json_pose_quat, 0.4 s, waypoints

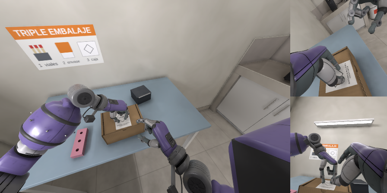R 331 -61 183, 67 61 -42, 60 -12 79, 27, tips 15 18 124, 15 76 125, 7 44 74, -10 40 66. L 445 5 118, 0 0 -100, -23 97 0, 11, tips 15 -29 124, 15 -65 125, 6 -44 74, -10 -40 66. Base. Camera 140 -25 529, 71 -22 -67, -29 -96 0
{"right": {"position": [0.331, -0.061, 0.183], "rotation": [0.086, 0.525, 0.659, 0.532], "gripper": 0.027, "thumb": [0.015, 0.018, 0.124], "index": [0.015, 0.076, 0.125], "middle": [0.007, 0.044, 0.074], "ring": [-0.010, 0.040, 0.066]}, "left": {"position": [0.445, 0.005, 0.118], "rotation": [0.002, -0.115, 0.993, 0.001], "gripper": 0.011, "thumb": [0.015, -0.029, 0.124], "index": [0.015, -0.065, 0.125], "middle": [0.006, -0.044, 0.074], "ring": [-0.010, -0.040, 0.066]}, "base": [0.000, 0.000, 0.000]}

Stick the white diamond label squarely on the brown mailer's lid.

{"right": {"position": [0.330, -0.061, 0.183]}, "left": {"position": [0.441, 0.012, 0.111], "rotation": [0.001, -0.115, 0.993, 0.001], "thumb": [0.015, -0.028, 0.124], "middle": [0.006, -0.043, 0.074]}}
